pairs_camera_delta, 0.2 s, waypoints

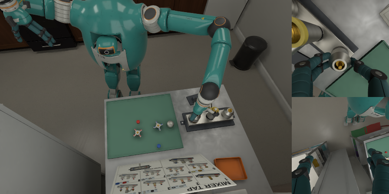R -478 -246 715, 1 50 86, 99 10 -8, 126, tips 0 -75 146, 12 74 147, -12 74 147. L 256 97 855, 2 51 86, -66 65 -37, 42, tips 0 29 145, 12 -30 146, -12 -29 146. Base. Camera 877, -1 -50 -86

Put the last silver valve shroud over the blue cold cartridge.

R: position x=+0 y=+0 z=+0 | L: position x=+0 y=+3 z=+4 grip=-15 thumb thumb_x=+0 thumb_y=-13 thumb_z=-3 index index_x=+0 index_y=+11 index_z=-2 middle middle_x=+0 middle_y=+10 middle_z=-2 | base forward=+0 left=+0 turn_left=+0.0
